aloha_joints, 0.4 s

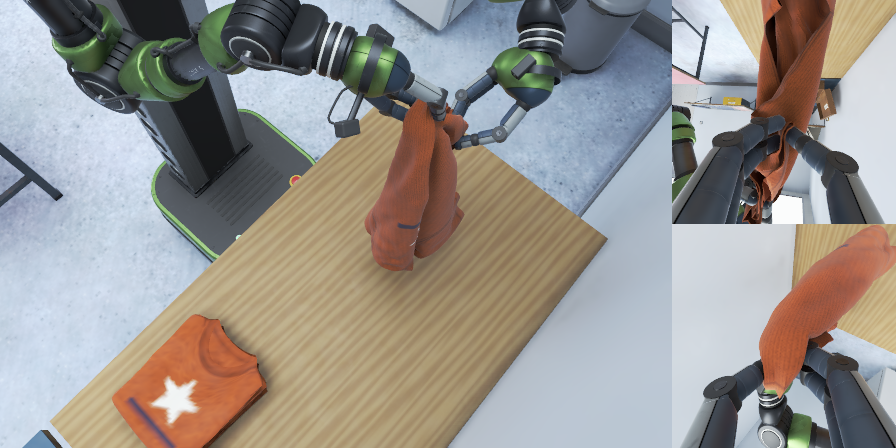R joints -21 7 127 4 -52 -167, 592 14 513, 55 44 -71, -75 -11 -65, 0, tips 0 -9 145, 12 6 146, -12 5 146. L joints 6 22 89 59 -74 -168, 626 65 429, -15 -87 -47, 98 -18 0, 0, tips 0 8 147, 12 -8 149, -12 -8 148. Torso joints 816. Base. Camera 749 -345 1102, -23 26 -94, 74 67 1
[0.099, 0.388, 1.557, 1.033, -1.291, -2.935, 0.00, 0.000, 0.008, 0.147, 0.012, -0.008, 0.149, -0.012, -0.008, 0.148, -0.370, 0.129, 2.225, 0.065, -0.902, -2.912, 0.00, 0.000, -0.009, 0.145, 0.012, 0.006, 0.146, -0.012, 0.005, 0.146, 0.816, 0.000, 0.000, 0.000]

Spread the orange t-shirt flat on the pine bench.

[0.100, 0.391, 1.565, 1.031, -1.297, -2.925, 0.00, 0.000, -0.029, 0.121, 0.012, 0.022, 0.131, -0.012, 0.022, 0.131, -0.368, 0.138, 2.228, 0.068, -0.914, -2.914, 0.00, 0.000, 0.017, 0.129, 0.012, -0.012, 0.136, -0.012, -0.013, 0.135, 0.816, 0.000, 0.000, 0.000]
